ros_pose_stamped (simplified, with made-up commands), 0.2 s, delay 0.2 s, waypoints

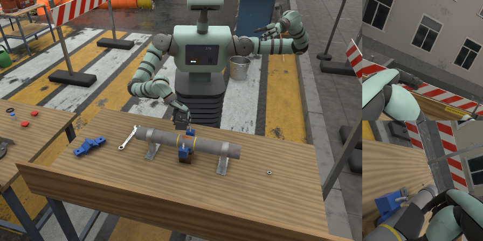R 562 -105 993, 37 -1 -93, 7 100 2, 34, tips 13 6 104, 12 70 105, 5 37 60. L 376 228 1350, 10 -95 -28, -99 -8 -10, 81, tips 13 10 103, 18 -89 104, 3 -89 105. Base. Camera 1523 -92 1760, -79 -1 -61, -2 100 0
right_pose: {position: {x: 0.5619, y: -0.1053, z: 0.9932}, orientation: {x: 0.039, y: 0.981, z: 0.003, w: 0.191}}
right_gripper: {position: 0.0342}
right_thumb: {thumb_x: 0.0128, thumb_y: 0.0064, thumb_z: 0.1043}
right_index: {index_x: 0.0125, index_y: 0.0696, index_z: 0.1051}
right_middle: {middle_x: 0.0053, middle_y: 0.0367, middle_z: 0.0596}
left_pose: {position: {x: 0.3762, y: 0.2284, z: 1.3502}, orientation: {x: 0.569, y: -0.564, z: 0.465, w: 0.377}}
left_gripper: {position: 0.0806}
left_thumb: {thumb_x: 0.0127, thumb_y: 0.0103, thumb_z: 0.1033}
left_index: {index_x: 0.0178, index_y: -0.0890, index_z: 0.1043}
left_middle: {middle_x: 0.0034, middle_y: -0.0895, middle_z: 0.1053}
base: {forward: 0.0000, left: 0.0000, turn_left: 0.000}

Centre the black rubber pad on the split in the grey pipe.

right_pose: {position: {x: 0.5906, y: -0.0844, z: 0.9884}, orientation: {x: 0.096, y: 0.976, z: -0.008, w: 0.194}}
right_gripper: {position: 0.0192}
right_thumb: {thumb_x: 0.0129, thumb_y: 0.0097, thumb_z: 0.1043}
right_index: {index_x: 0.0126, index_y: 0.0676, index_z: 0.1051}
right_middle: {middle_x: 0.0053, middle_y: 0.0367, middle_z: 0.0603}
left_pose: {position: {x: 0.3755, y: 0.2282, z: 1.3501}, orientation: {x: 0.569, y: -0.564, z: 0.465, w: 0.376}}
base: {forward: 0.0002, left: -0.0002, turn_left: 0.001}
